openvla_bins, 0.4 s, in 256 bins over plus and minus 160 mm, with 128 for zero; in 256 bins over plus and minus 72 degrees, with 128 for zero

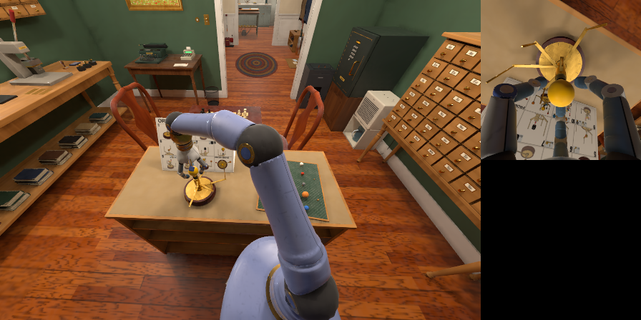R -209 48 712, -1 67 74, -99 -11 8, 50, tips 0 -33 146, 29 16 146, -29 16 146. Base. Camera 741, 0 -68 -74

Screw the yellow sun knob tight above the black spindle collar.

129 127 128 129 70 65 90 128 128 128 128 128 128 128 128 128 128 128 128
